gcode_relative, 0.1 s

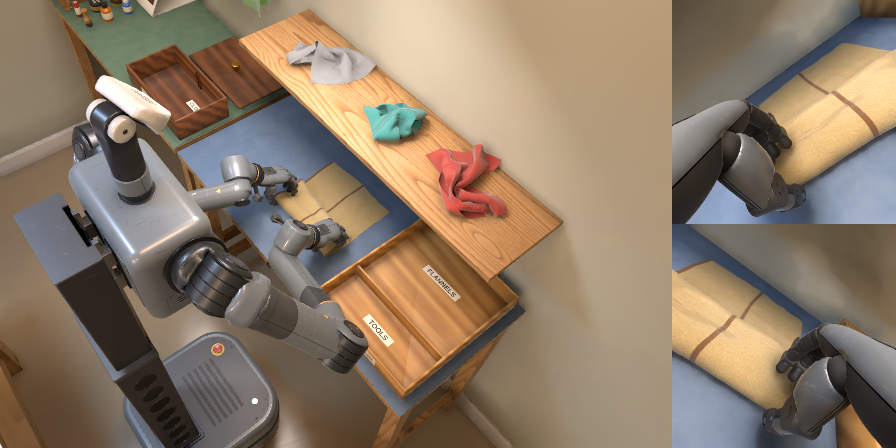R 474 -53 877, 12 7 -99, 99 -2 11, 44, tips 17 16 124, 26 77 125, 6 77 125, -15 77 121. L 475 150 875, 11 -8 -99, -99 0 -11, 44, tips 17 -17 123, 26 -77 125, 6 -77 125, -15 -77 121. Base. Camera -111 -728 2259, 39 42 -82, 78 -62 5

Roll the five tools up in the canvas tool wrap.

T1 G91 G1 X-0.4 Y0.1 Z-3.8 A0.0 B0.0 C0.0 S44.0
T2 G91 G1 X-0.1 Y-0.1 Z-3.6 A0.0 B0.0 C0.0 S43.8
